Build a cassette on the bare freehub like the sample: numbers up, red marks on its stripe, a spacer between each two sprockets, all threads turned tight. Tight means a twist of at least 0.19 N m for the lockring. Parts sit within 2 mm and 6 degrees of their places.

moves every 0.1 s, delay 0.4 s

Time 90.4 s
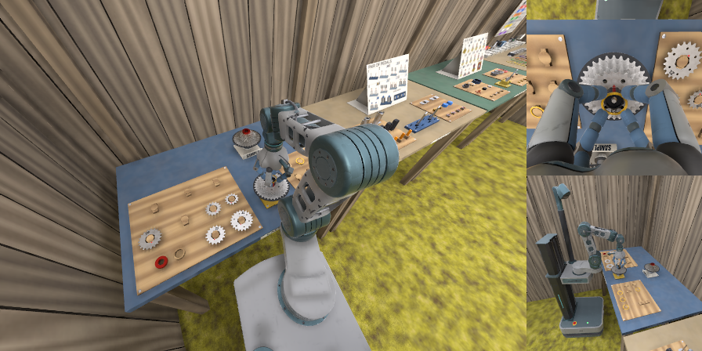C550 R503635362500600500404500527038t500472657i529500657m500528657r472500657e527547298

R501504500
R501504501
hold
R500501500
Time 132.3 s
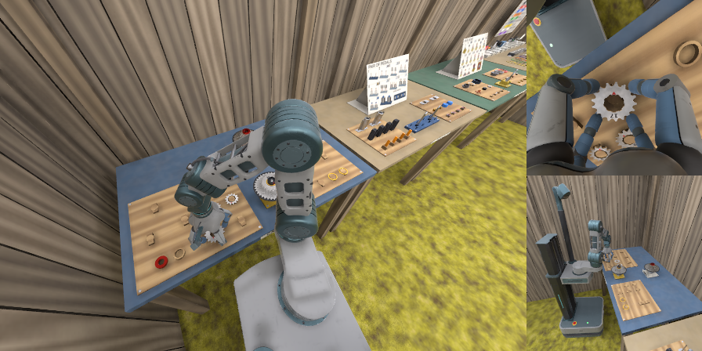C550 R450654316500600500434500575067t500457657i543500657m500543657r457500657e508546311

R536480532500489499500
R538484533500489499500
R539487534500489500500
R539489534500489500500
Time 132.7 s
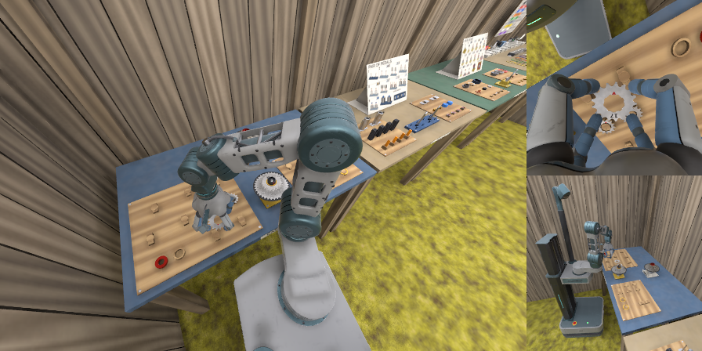C550 R457639323499600500426499567067t500457657i543500657m500543657r457500657e523545311

R539492534501490499500
R539495534501490499500
R539498534500489499500
R539501534500489499500
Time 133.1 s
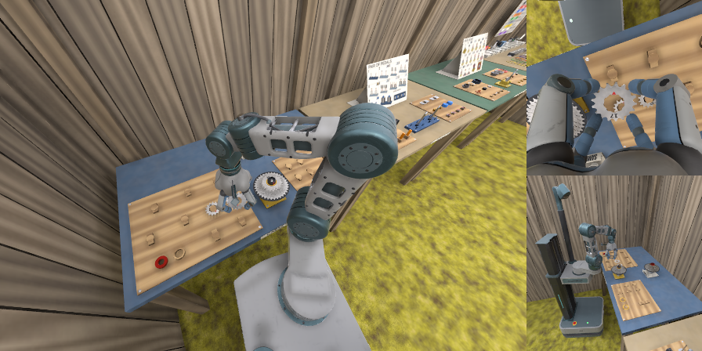C550 R474631337499600500416500554067t500457657i543500657m500543657r457500657e537546307

R534506530501491499500
R527511524501492500500
R516514515501495500500
R507514506501497499500
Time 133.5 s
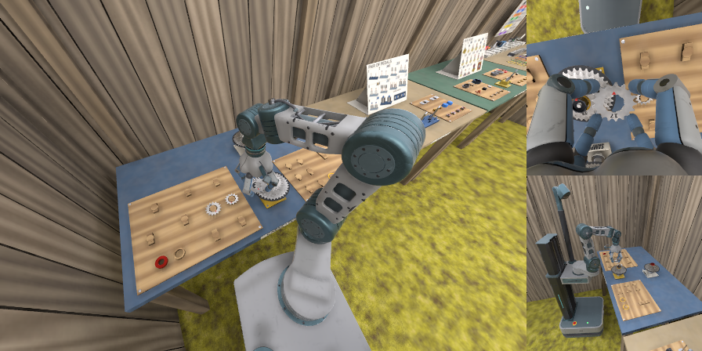C550 R491629351499600499408500539067t500457657i543500657m500543657r457500657e542546304

R501509501
hold
hold
hold
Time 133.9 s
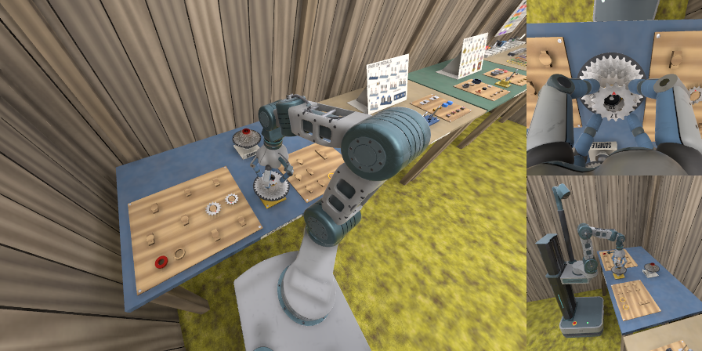C550 R502633362499600500404499528067t500457657i543500657m500543657r457500657e542545306

R499501500
R499502500
R500503500
R500503500
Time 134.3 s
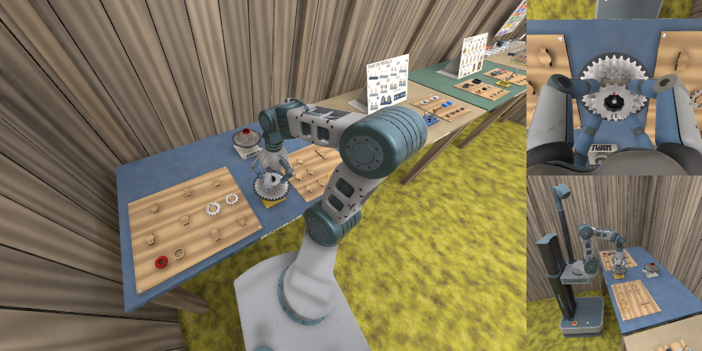C550 R503635362500600500404500527067t500457657i543500657m500543657r457500657e542545307

R500502500
hold
hold
R501501499
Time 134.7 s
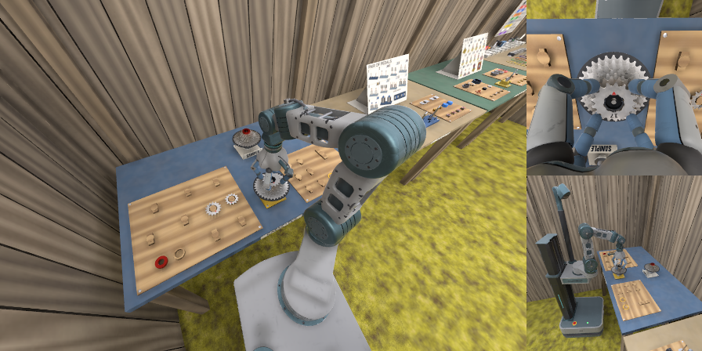C550 R503636362500600500404500527067t500457657i543500657m500543657r457500657e542545307

hold
hold
hold
R500503500
R500505500
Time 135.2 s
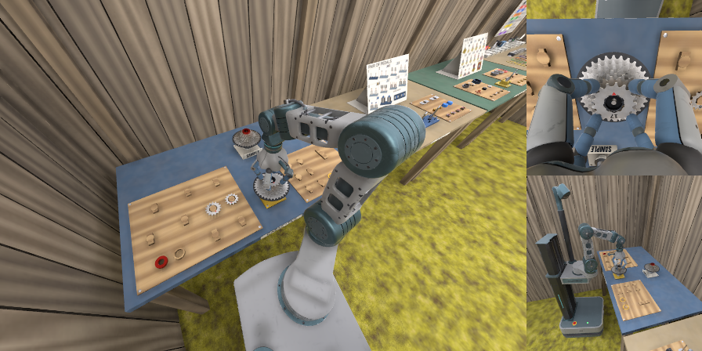C550 R503636362500600500404500527067t500457657i543500657m500543657r457500657e542545307

R500504500
hold
hold
Rt500503499i496500499m500496499r504500499
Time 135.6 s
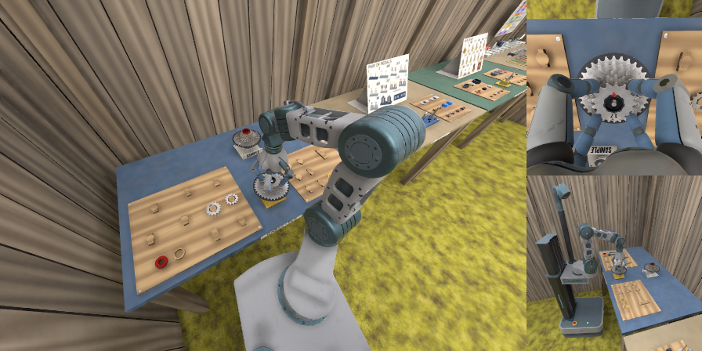C550 R503637362500600500404500527067t500457657i543500657m500543657r457500657e542545307

Rt500501500i499500500m500499500r501500500
Rt500499500i501500500m500501500r499500500
Rt500497500i503500500m500503500r497500500
Rt500495500i505500500m500505500r495500500
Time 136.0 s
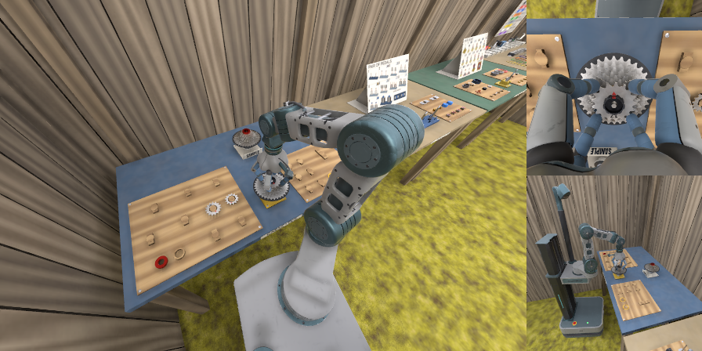C550 R503638362500600500404500527067t500457657i543500657m500543657r457500657e541545308

Rt500494500i506500500m500507500r494500500
Rm500505500
hold
hold
